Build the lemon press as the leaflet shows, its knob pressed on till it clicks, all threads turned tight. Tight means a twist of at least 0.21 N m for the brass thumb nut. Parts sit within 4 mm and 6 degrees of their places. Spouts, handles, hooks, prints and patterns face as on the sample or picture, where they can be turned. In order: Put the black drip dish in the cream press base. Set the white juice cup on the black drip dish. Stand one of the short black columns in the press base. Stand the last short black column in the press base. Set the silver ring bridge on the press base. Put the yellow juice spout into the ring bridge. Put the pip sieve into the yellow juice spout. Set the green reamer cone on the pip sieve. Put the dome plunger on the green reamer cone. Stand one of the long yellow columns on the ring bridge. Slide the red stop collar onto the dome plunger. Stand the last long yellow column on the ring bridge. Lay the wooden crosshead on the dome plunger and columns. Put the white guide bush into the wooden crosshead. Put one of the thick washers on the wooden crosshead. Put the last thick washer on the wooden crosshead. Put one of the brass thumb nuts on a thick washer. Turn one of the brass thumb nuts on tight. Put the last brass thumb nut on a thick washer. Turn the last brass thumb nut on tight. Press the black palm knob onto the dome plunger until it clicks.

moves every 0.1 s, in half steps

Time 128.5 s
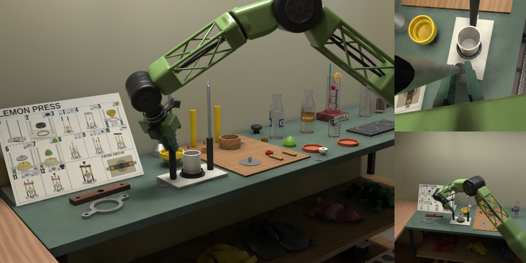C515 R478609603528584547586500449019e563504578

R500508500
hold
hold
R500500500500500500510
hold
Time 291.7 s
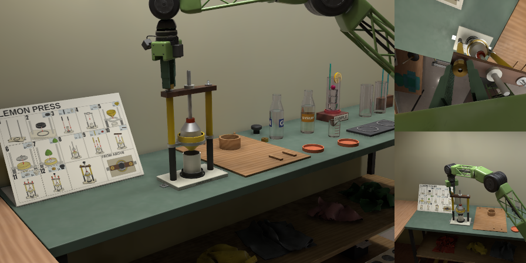C515 R476562600500600500546500589026e592495601

R498500502500584502500
R498500500500584502500
R498500500500582502500
R498500502500582502500
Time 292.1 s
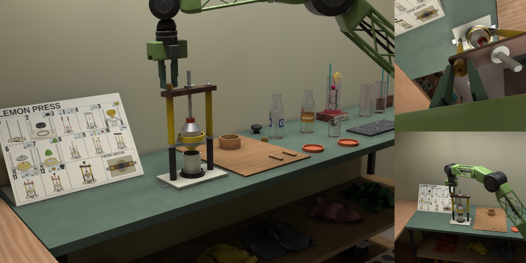C515 R476562600500600500589500546026e592495601

R498500502500584502500
R498500502500584502500
R498500502500584502500
R498500502500584502500
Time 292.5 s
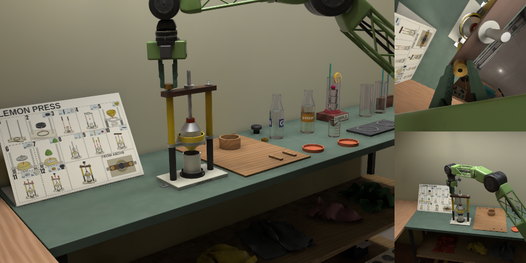C515 R476562600500600500599500486026e592495601

R498500502500582502500
R498500502500582500500
R498500502500584500500
R500500502500584502500
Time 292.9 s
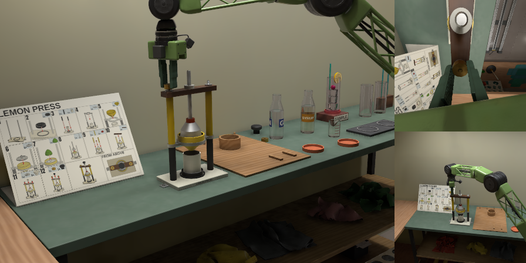C515 R476562600500600500573500432026e592495601

R500500502500584500500
R500500502500580500500
R500500502500556500500
hold
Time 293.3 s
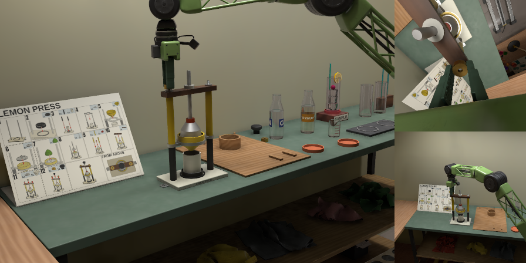C515 R476562600500600500528500404026e592495601

hold
hold
R500500502502500500510
R500500502500500500509
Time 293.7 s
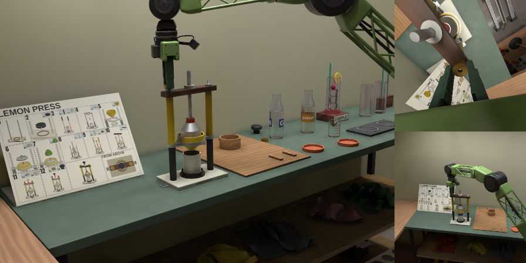C515 R476562600500600500526500403030e592495601

R500500500
hold
R500500498502486500500
R500500500502456500500
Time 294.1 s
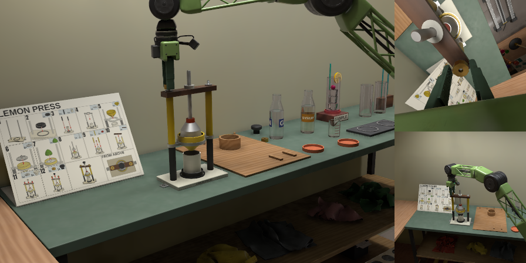C515 R476562600500600500527500404036e592495601

R500500500500430500500
R500500500500420500500
R500500500500418500500
R500500500500418500500
